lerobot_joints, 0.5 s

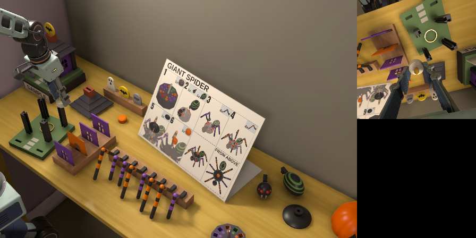R joints -29 4 -6 128 -5 37 22, 400 141 184, 20 2 -98, -9 100 0, 35. Torso joints 336. Base. Camera -134 -919 1131, 52 51 -68, 70 -71 0
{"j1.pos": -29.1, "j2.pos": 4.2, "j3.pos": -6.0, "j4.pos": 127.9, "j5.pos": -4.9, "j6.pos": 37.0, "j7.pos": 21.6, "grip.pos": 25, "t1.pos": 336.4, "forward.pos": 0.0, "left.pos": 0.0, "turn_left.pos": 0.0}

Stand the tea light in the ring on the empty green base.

{"j1.pos": -28.9, "j2.pos": 4.2, "j3.pos": -6.0, "j4.pos": 127.9, "j5.pos": -4.6, "j6.pos": 36.9, "j7.pos": 21.1, "grip.pos": 23, "t1.pos": 336.4, "forward.pos": -4.4, "left.pos": -5.7, "turn_left.pos": 10.1}
